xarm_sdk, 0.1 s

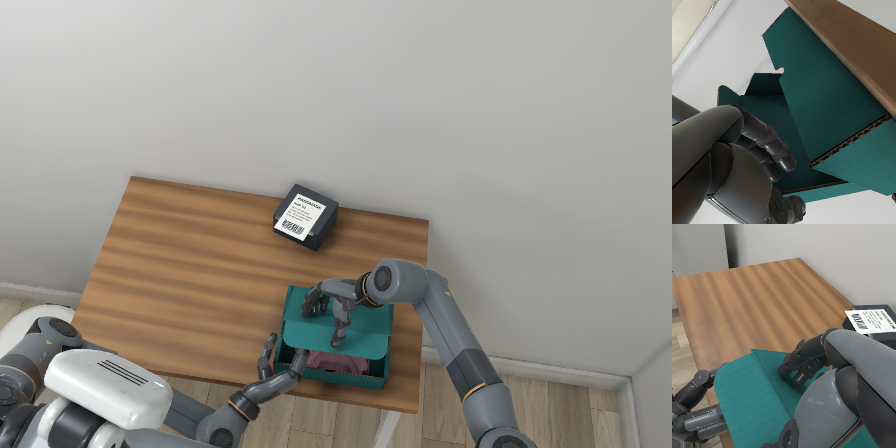R 481 -159 174, -42 15 -90, 67 72 -19, 73, tips 17 2 123, 28 91 125, 6 92 124, -17 92 121. L 460 -89 108, 97 21 15, -18 97 -15, 25, tips 17 -26 123, 25 -67 125, 6 -68 125, -14 -68 121. Base. Camera -112 -246 1323, 58 9 -81, 25 -97 8
right.set_servo_cartesian([481.0, -159.5, 173.8, -168.1, -23.6, 132.2])
right.set_gripper_position(645)
right.move_thumb(16.9, 2.0, 123.2)
right.move_index(27.6, 90.8, 124.6)
right.move_middle(5.6, 91.8, 124.4)
right.move_ring(-16.6, 91.8, 121.3)
left.set_servo_cartesian([460.2, -88.8, 107.6, -44.8, 77.7, -33.3])
left.set_gripper_position(225)
left.move_thumb(17.0, -25.5, 123.2)
left.move_index(25.4, -67.3, 124.7)
left.move_middle(5.6, -67.7, 124.7)
left.move_ring(-14.5, -68.0, 121.2)
base.move(0.0, 0.0, 0.0)

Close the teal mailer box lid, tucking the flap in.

right.set_servo_cartesian([480.8, -159.3, 173.6, -168.0, -23.6, 132.2])
right.set_gripper_position(648)
right.move_thumb(17.0, 1.7, 123.2)
right.move_index(27.6, 90.5, 124.5)
right.move_middle(5.6, 91.0, 124.8)
right.move_ring(-16.4, 91.3, 121.3)
left.set_servo_cartesian([449.8, -88.5, 107.4, -44.4, 77.6, -32.9])
left.set_gripper_position(228)
left.move_thumb(16.9, -25.7, 123.2)
left.move_index(25.3, -68.1, 125.2)
left.move_middle(5.6, -67.9, 124.7)
left.move_ring(-14.3, -67.9, 121.3)
base.move(0.1, 0.0, 0.0)
